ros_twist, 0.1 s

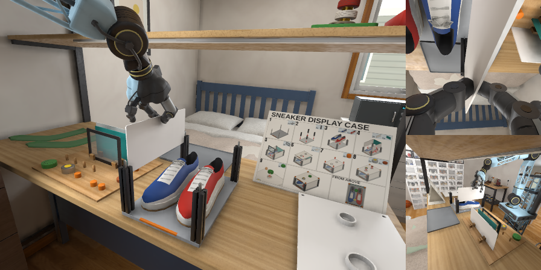R 645 32 262, 55 29 -78, -36 93 9, 0, tips 0 -10 175, 30 94 176, 0 9 178, -30 95 176. Base. Camera 240 -482 421, 73 61 -31, 65 -76 6

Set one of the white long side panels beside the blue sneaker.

twist: {linear: {x: 0.000, y: 0.001, z: -0.182}, angular: {x: 0.00, y: 0.00, z: 0.00}}
gripper: {position: 0.000}
thumb: {thumb_x: 0.000, thumb_y: 0.000, thumb_z: 0.000}
index: {index_x: 0.000, index_y: 0.000, index_z: 0.000}
middle: {middle_x: 0.000, middle_y: 0.000, middle_z: 0.000}
ring: {ring_x: 0.000, ring_y: 0.000, ring_z: 0.000}
cmd_vel: {linear: {x: 0.000, y: 0.000}, angular: {z: 0.00}}
